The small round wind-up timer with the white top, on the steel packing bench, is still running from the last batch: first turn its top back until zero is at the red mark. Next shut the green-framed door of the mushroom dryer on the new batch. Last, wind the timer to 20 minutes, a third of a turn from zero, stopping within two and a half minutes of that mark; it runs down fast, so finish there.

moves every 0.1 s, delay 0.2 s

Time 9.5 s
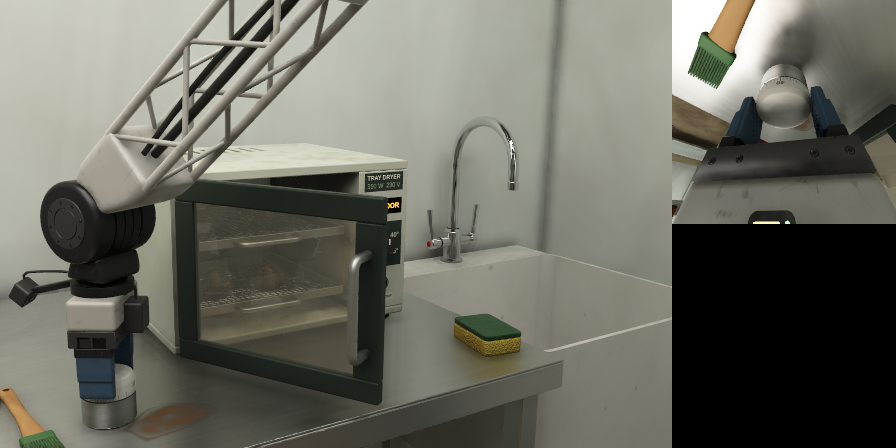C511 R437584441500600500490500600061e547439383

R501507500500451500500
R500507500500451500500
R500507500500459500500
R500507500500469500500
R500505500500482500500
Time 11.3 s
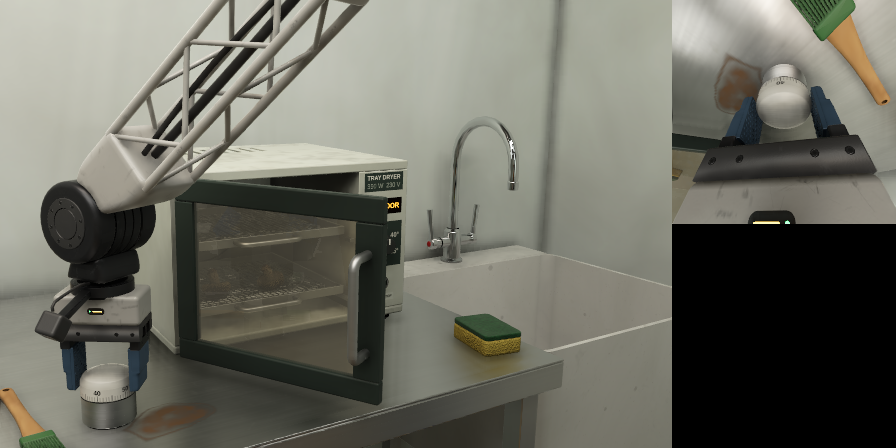C511 R437584441500600500400500490061e547440383

R501502499
hold
hold
R500502500
hold
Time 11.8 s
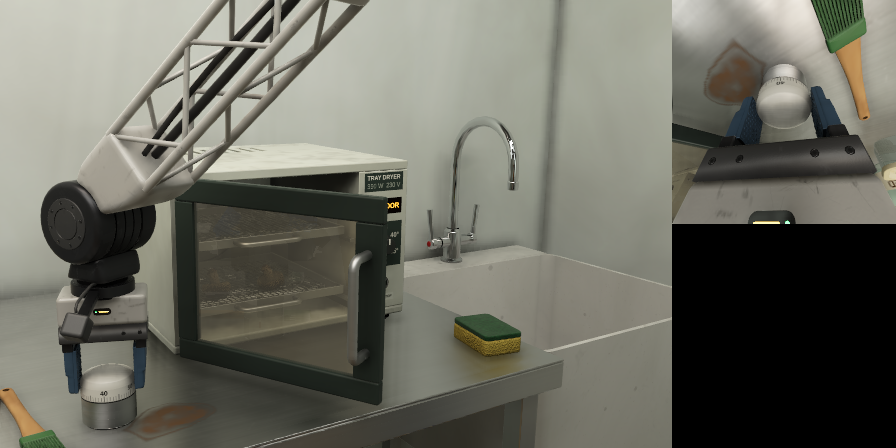C511 R437584441500600500403500477061e547439383

R500502500500500500514
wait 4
R500499500
hold
hold
hold
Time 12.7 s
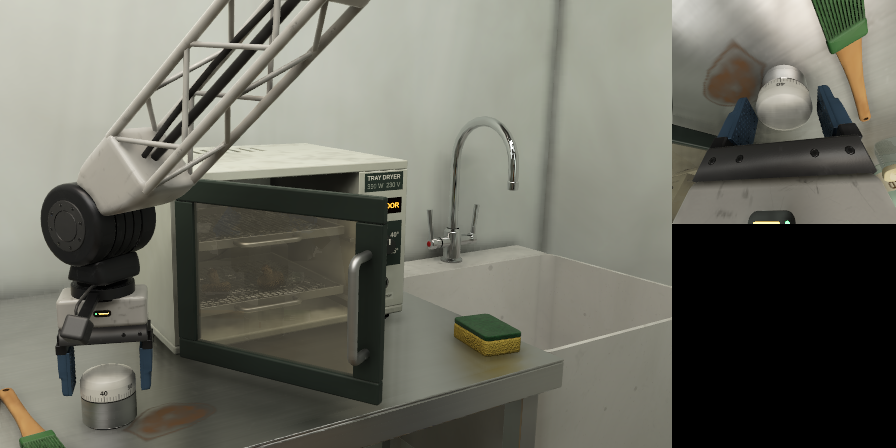C511 R437584441500600500403500477075e547440383

R500489500
R501477500500500500460
R507466498500502500460
R514463497500506500460
R517466496500517500460
R519473496500529500460
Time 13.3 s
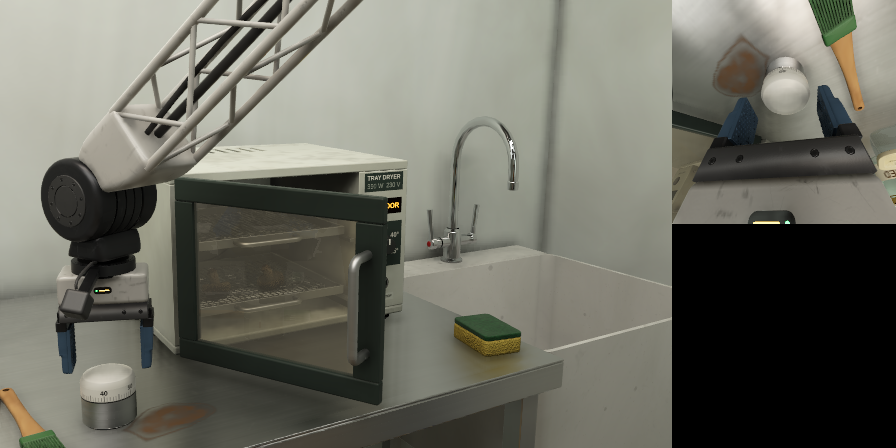C511 R439573441500600500402500479062e555435379

R519477496500534500460
R519480496500534499500
R519482497500534499500
R519483497500535500500
R519483497500535500500
